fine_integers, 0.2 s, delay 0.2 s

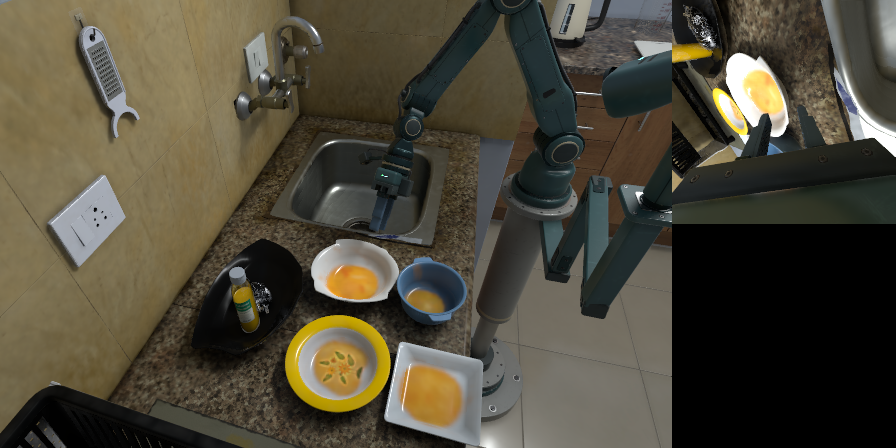R 360 242 944, 14 60 -79, -19 -76 -62, 37. Camera 254 928 1589, 21 -70 -68, -96 -26 -2
35952,24202,94429,-24607,2961,-995,3736

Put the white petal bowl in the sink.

35989,24569,93922,-24617,2958,-997,3736
